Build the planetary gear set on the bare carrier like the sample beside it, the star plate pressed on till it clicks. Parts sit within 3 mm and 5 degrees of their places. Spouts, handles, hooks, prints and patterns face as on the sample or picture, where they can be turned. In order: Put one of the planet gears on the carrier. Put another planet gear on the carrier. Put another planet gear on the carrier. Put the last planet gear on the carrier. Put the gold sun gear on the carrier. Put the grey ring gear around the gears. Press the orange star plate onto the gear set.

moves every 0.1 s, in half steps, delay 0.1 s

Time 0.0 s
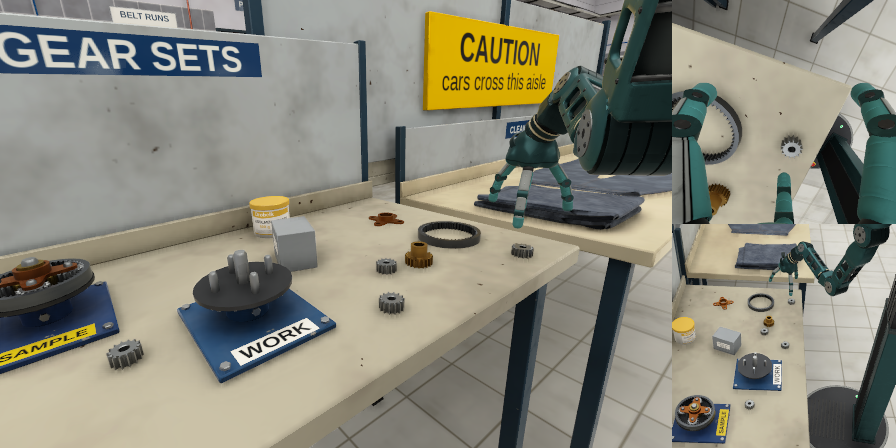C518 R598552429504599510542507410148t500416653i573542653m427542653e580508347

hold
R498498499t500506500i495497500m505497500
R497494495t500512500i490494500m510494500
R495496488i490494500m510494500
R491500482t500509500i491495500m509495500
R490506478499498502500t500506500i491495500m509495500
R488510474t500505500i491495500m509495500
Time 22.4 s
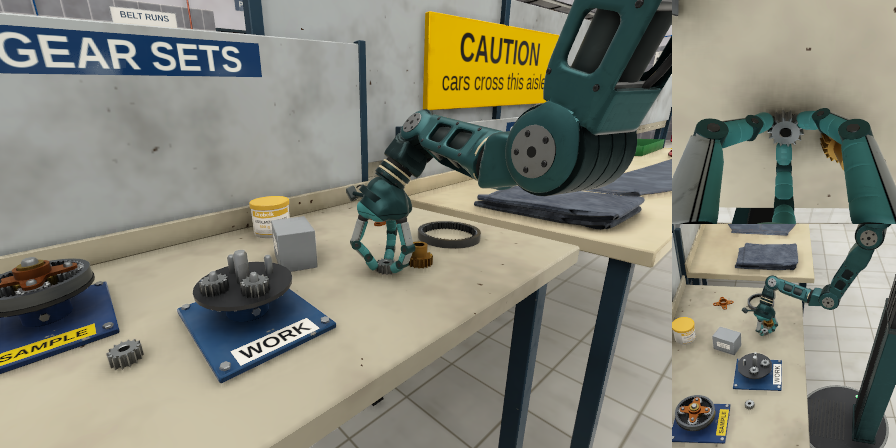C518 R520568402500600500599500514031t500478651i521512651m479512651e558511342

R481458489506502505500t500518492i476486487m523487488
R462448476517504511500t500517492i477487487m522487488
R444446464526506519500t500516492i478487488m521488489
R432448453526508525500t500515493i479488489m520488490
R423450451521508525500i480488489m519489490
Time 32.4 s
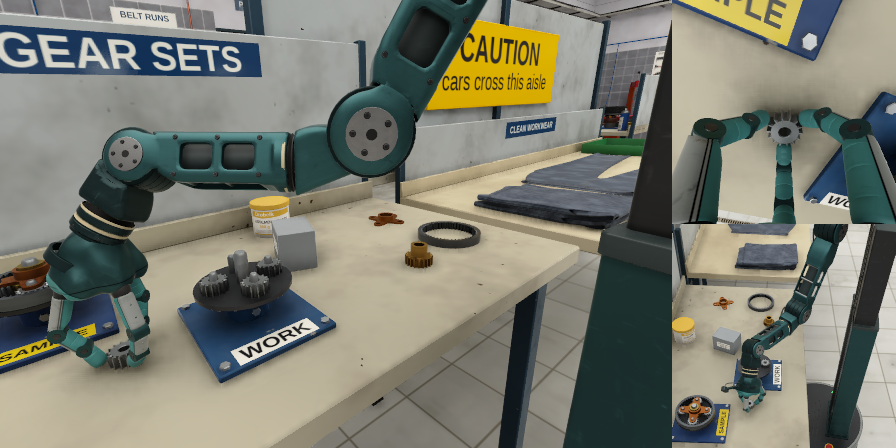C518 R427568344500600500589500546037t500474653i523513653m476514653e509505350

Rt500511495i485492493m515492493
R500496500t500513495i484491492m516491492
R502476501500498503500t500510496i486492493m514492493
R505454504499498507500
R514434514500496516500
R528424526499494526500i486492493m514492493
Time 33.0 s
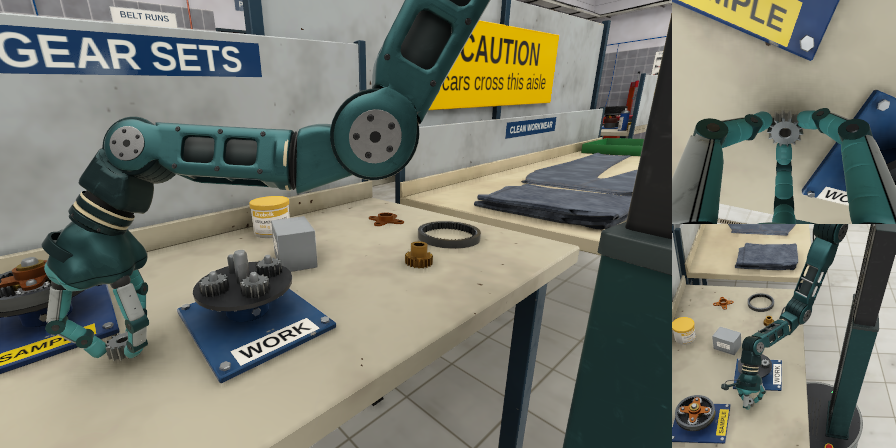C518 R428563345498600500588502547032t500476652i522512652m478513652e510506350

R540422539502492528500
R548428551503492524500
R554436561505492512500
R557446566506492502500
R559458570505492491500
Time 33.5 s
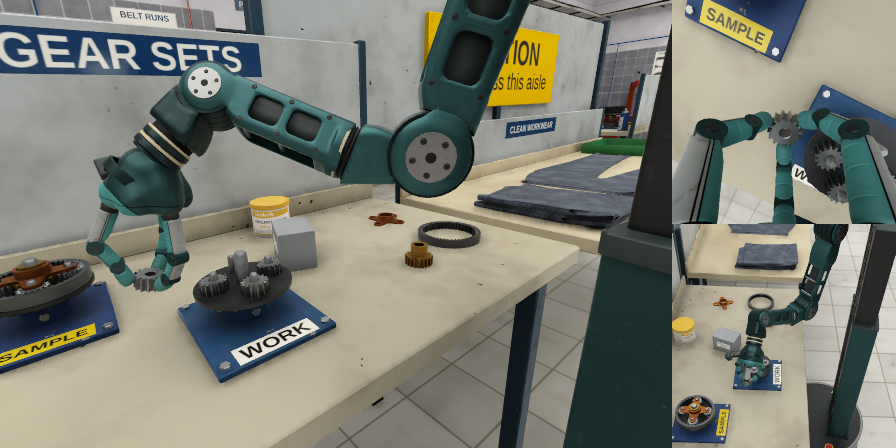C518 R436546354479598500584518552032t500476652i521512652m478513652e526512353

R559470573502492478500t500510496i485492493m515492493
R557488572500492472500
R551504567496492471500
R537524546497494476500
R521532525499496486500
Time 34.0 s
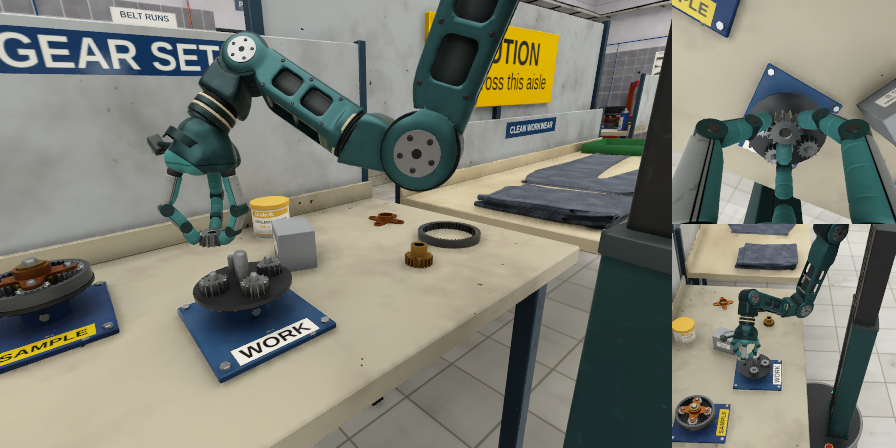C518 R453539373494600501581505559032t500476652i521512652m478513652e525511359

R509526508
hold
R500500500
hold
hold
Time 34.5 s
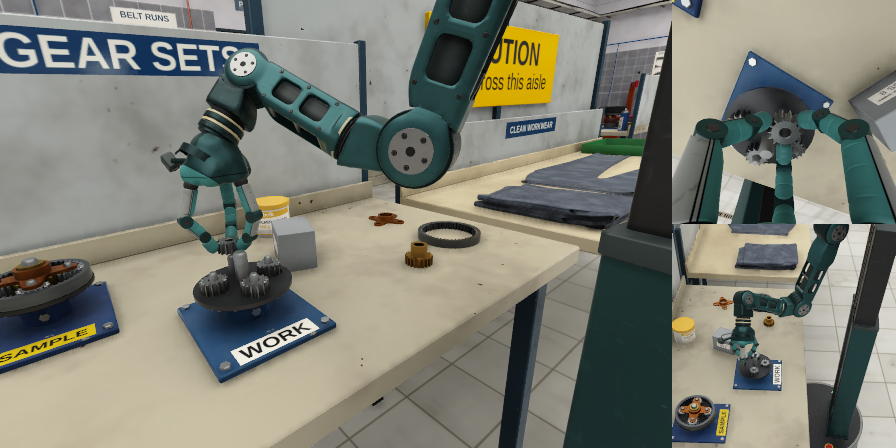C518 R456544376500600500580500560032t500476652i521512652m478513652e525511360

R498502499500500497500
R498506496
R498512496
R501516498500502500500
R500518500
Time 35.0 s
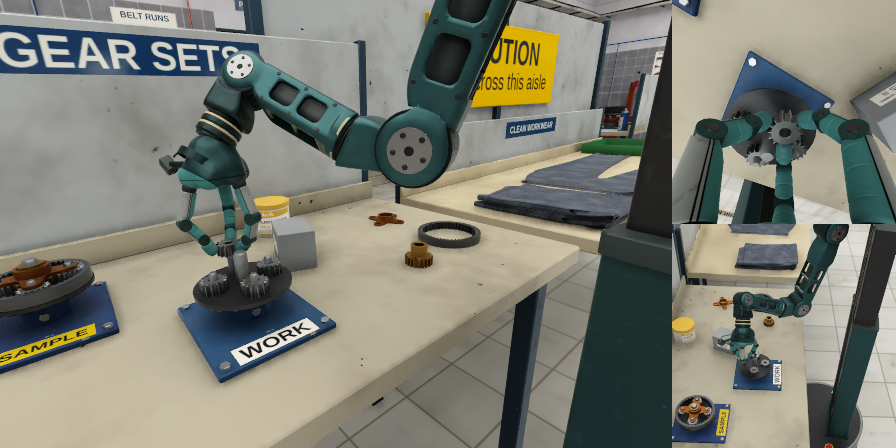C518 R455545376501600500580499560032t500476652i521512652m478513652e525511360

R500520500t500508497i488494495m512494495
R500520500t500503499i496498499m504498499
R499520502t500499500i501500500m499500500
R499520502
R502518501
